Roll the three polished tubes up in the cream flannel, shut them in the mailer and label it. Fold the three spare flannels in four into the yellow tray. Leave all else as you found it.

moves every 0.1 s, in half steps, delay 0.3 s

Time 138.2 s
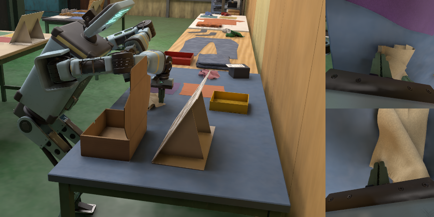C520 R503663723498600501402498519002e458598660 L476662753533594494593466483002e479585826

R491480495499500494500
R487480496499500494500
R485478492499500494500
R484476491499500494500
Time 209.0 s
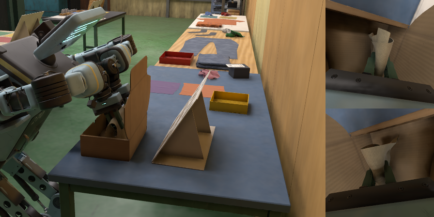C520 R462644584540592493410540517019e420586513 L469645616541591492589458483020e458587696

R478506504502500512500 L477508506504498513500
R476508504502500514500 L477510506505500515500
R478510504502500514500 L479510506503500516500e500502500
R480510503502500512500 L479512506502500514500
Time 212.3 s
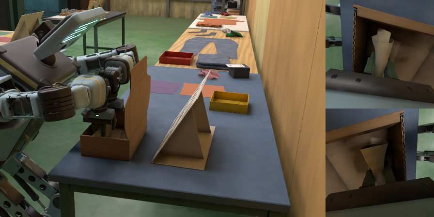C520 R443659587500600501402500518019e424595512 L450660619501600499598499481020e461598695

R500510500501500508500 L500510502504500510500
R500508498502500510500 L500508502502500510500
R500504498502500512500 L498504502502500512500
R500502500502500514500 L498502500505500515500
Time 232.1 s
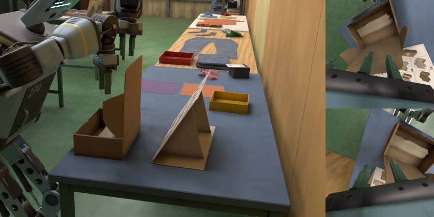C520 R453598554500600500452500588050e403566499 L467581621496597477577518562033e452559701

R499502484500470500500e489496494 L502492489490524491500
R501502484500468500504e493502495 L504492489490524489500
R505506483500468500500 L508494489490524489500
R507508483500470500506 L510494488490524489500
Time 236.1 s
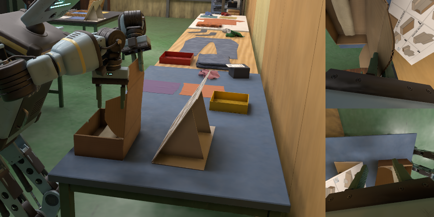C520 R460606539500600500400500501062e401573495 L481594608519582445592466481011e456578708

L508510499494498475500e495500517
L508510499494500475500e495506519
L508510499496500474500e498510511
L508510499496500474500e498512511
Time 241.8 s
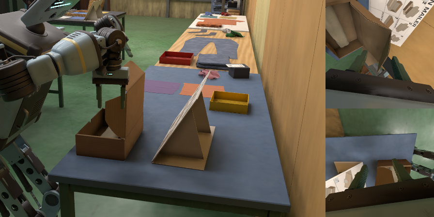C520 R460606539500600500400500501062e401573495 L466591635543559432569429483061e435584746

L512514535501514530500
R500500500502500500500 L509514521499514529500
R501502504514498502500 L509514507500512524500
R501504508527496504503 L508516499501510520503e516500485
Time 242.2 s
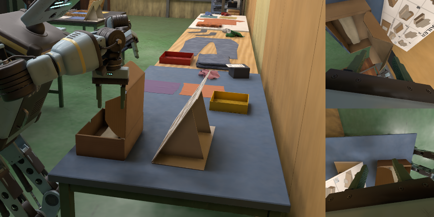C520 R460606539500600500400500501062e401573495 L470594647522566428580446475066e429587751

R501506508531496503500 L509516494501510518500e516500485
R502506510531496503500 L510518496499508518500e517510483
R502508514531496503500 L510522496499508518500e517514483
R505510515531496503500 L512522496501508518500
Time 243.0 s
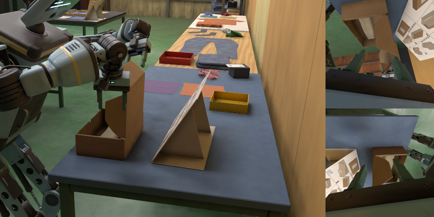C520 R461609543495593536400497495065e397581491 L474602648489567426589473462069e437591744

R507518515531496503500 L515528495501508518500
R507518515531496503500 L517530495501510518500
R507520517531496503500 L517532493499510518500
R507520517531494503500 L517534491499508518500
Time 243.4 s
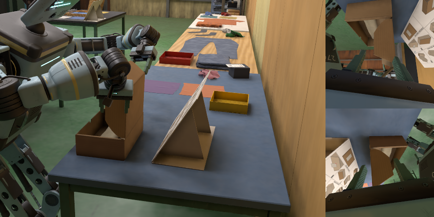C520 R463612547491582557401496490068e396587491 L477608646475564427589485457069e441595739

R509522517531494503503e507526505 L517536491501508518500
R508520515529496503500 L517532493501508516500
R504512510519498503500 L510520496
L504506499500500502500
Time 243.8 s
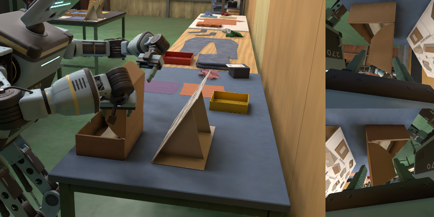C520 R464617550487565574401497485068e397594491 L481615645461559429587498451069e446600731

hold
R500500500 L498500500500500500500
L500500498
hold
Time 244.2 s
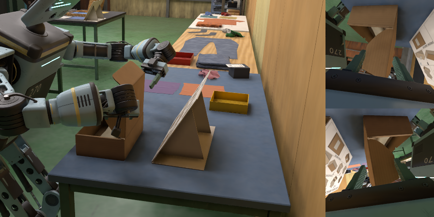C520 R465619552485556581401497483071e398596492 L483619644456556430586503448069e447601729

hold
hold
R501500518 L497500482e505494493
R506500538500500500497 L496500464e511494482
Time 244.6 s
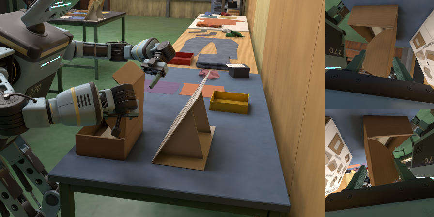C520 R465619552485556581401497483071e398596492 L483619644456556430585503448069e447601729

R507500543 L493500457
R505500542 L491500459500500500493
R500500540 L490500461
R500500536500500500489 L488500465500500500492
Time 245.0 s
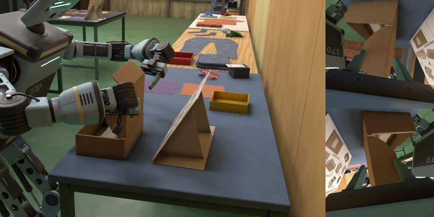C520 R466619558485556581401497483071e400596493 L482619638456556430585503448069e449600726

R498500527500500498500 L488500476500500498500
R497500519499500496492 L490500485499500496497
R496502511499500496500 L490500491499500496500
R493502507499500494500 L491502495499498494500
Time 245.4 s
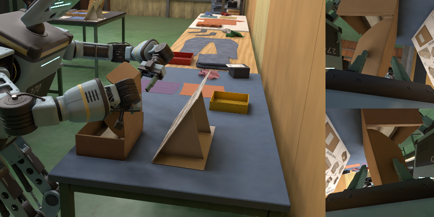C520 R466619566485557581401498483060e402597495 L480619631456557431585503448060e451601722

R488502504498502488500e482492487 L488504500496498488500
R483504505497500480500 L482504503495500483500
R479506506496500478500 L478506504496500478500e483496533
R479506506496500478500 L478506504496500476500e481492535
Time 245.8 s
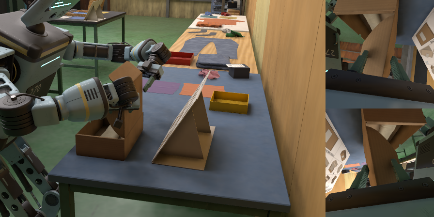C520 R465619568488559580401503483057e400596493 L477619630459558430585497448057e449602725

R480508503497500480500 L481508505494500479500
R480508503497500482500 L482508503495500483500
R482508503497500482500 L482508503497500484500
R485508505497500482500 L484508503497500482500
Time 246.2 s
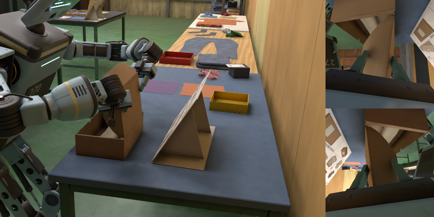C520 R460620568498562579403519483058e393596489 L473620631470562428583481448057e446601731

R487508504497500482500 L484508503495500483500
R487508504497500484500 L486508502495500485500
R490506502498500490500 L492506501498500490500
hold
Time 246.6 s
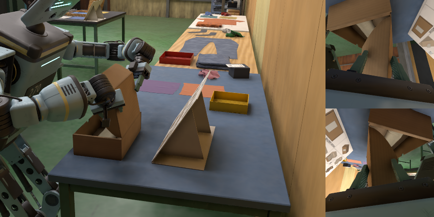C520 R457622569507563577407532483058e387597486 L469622631478564426580468449057e442602736

hold
hold
hold
hold
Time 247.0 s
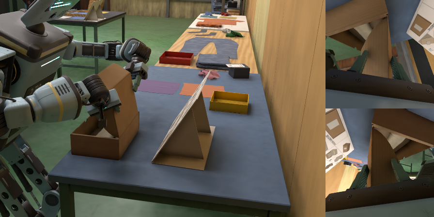C520 R456623569510564577408536483057e385597486 L468623631481564426579465449057e441602738

hold
R494508503499500496500 L494508501499500496500
R490516504498498490500 L488516502498500490500
R488520504496498488500 L486520502498500488500
R490518502496500488500 L490520502498500488500
R492518501498500486500 L494518499496500487500
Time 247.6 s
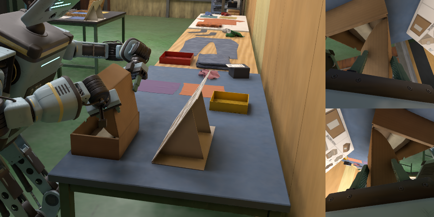C520 R455624569512564576409538482058e384597485 L468624632482564425578463449057e440603739

R496518501497500482500 L496518499495500483500
R498516500497500480500 L498516500497500480500
R498512502497500482500 L498514500497500482500
R498508502498500488500 L500510500498500488500
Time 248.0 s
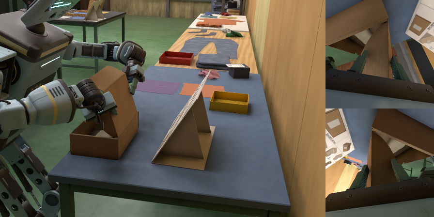C520 R453628570518564575414547481058e379598484 L466628632489564424573453451057e437604742

L500504500499500496500
hold
hold
R496502501499500504500 L496502501501500504500
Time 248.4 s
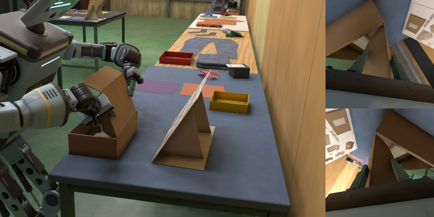C520 R453630570525563574420556480058e377598483 L466630632496563423567444451057e435605743

R492504501499500508500 L492504501501500508500
R490504504502500510500 L490504502504500510500
R490506504502500510500 L490504500504500510500
R490506502501500508500 L490506500501500508500
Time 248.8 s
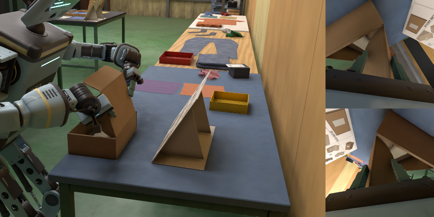C520 R452630570524564574418553480058e377598483 L465631632495563423569447451057e435605743

R490508502501500508500 L490506502501500506500e500496500
R488508504501500508500 L490508502501500506500e500494502
R488508504501500506500e500494500 L490508502501500508500
R490510502501500504500 L490510502
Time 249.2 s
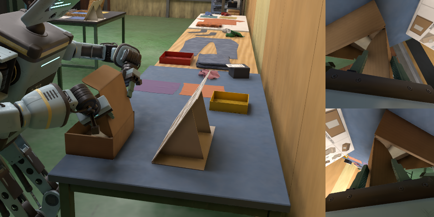C520 R450632570520564574415548481058e377599483 L463632632491564424572452451057e436605743

R492510501501500504500 L490510502501500504500
R490512504 L488512502
R490510504 L490510500
hold
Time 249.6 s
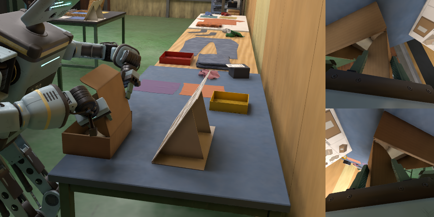C520 R448633571518564575413546481058e377598483 L461633633489564424574455451057e435605744

R498504500
L500502500
hold
hold
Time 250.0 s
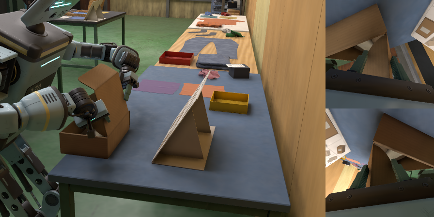C520 R447635571517564575413545482058e376598483 L460635633488564424575455451057e434605744

hold
R506498497503500516500 L506498499505500515500
R512496496505500530503 L512496500507500529503
R513494494507500533500 L516492499507500533500
R511490492507500531500 L515488504505500532503
R507484491505500532500 L509484507505500532500
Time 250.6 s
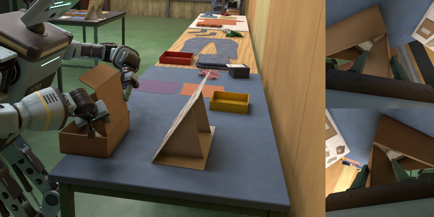C520 R447634571512564576409538482057e379599484 L460634633483564425578462450057e437606742

R502482488505500530504 L508482511507500529500
R499478472503500520500 L510478527505500519503
R497474456502500510503 L513474542502500510506
R494470450501500506500e482478491 L512470549501500506500
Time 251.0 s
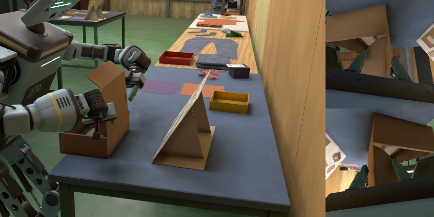C520 R449632569496561579403515483065e385600486 L463632634467561428584485448063e440606738

R493468455502500502500e480480491 L511468545498502502500
R497470472507496491500 L508470525491506493500
R500474490511492482500 L503472508484508486500
R500474498513490478500 L500474500479510483500e490500512
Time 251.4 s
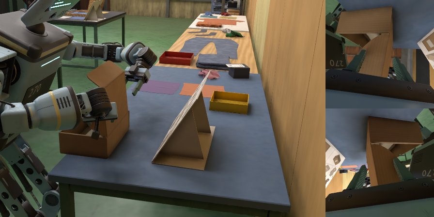C520 R448626559491560580402508483068e382596484 L465626643462559429585493448069e438603741

R500472502512490476503 L500474500479510481500e491498510
R500474502512490476500 L500474500479510483500
R502474500512490474500 L502474500479510483503
R502476500514490475500 L502476500479510481500
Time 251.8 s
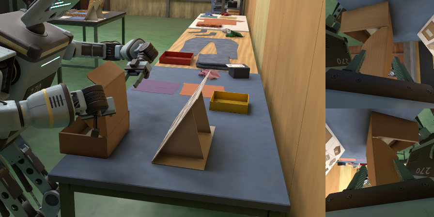C520 R448619557494554584405523479068e379596483 L466619645463554424580477445069e436603744

R500476502514490475500 L500476498479510481500
R500476502512490476500 L498476498479510483500
R500476500512488476500 L500476500477510483500
R500478500512488476500 L500478500477510483500
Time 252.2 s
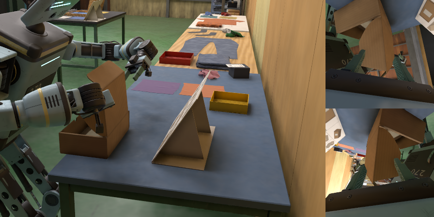C520 R448614557497546589413543475071e377597483 L467614646465547419571457444072e435605744

R498480502512490476503 L500478498479510483500
R498478502514490475500 L498478498479510481503e500502500
R498480502514490475500 L498480500479510481500e496506503
R498482502512490476500 L498482500479510483500e498512498
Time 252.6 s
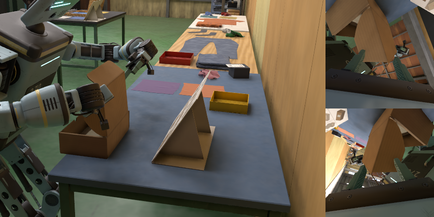C520 R448608557498538592426561473071e376598483 L466608645464538415560439448072e434607744

R498484502513490478500 L498486500479510485500
R500492500508494487500 L500492500488506490500
hold
hold
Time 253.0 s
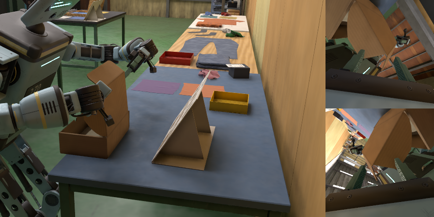C520 R448604557497529596441577475074e376600483 L466604645462529412546424454075e434609744

hold
R492500526499500496500 L482502479499500496500
R484502551498500490500 L465504459497500492497
R484502553498500488500e498496498 L465504459496500490500
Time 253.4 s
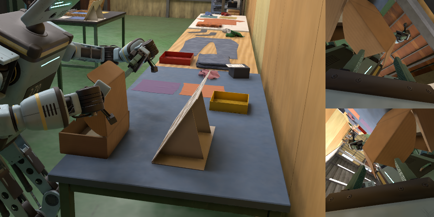C520 R448603557496527596444579476074e376600483 L466604645461528412543421456075e434610744

R489500542498500490494 L474504466498498490497
R495500533 L483504470499500492500
R500502526500500498493 L490504473499500496495
R503504520 L495504481e507498493
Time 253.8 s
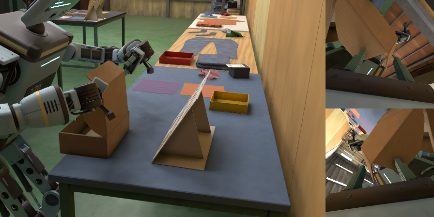C520 R445604567498528596450583475074e376600483 L460604638463528412538418458069e434611743

R498506514500500498500 L494504487e504496497
R489510510498500490500 L487508496499500492500
R481512507497500482500 L480512501495500483500
R473514506496500478500 L472514504494500479500
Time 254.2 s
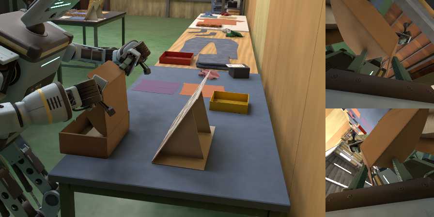C520 R445604572499529596451583474064e378600484 L458605633464529412536417458064e436611741

R467516507496500478497 L468516505494500479500
R469518507496500478500 L470516505494500479500
R474520504495500481500 L474516504494500479500
R478522504495500481500 L478518504497500480500
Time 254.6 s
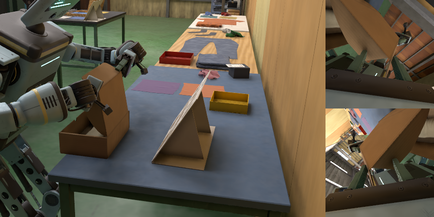C520 R440607574503531595463589472065e372600482 L453608633467532411525412460064e431612745

R480524503495500483500 L480520503497500482500
R490518502496500490500 L490516502498500490497
R500512498 Le497494505
hold
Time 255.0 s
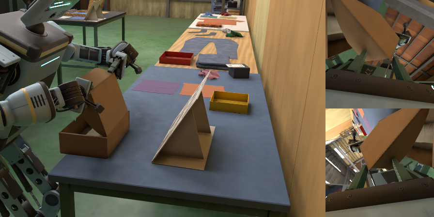C520 R434610575508533594477593470063e365598481 L447611634473534410510408463064e426613749

L506506499
hold
L504506499502498500500
hold
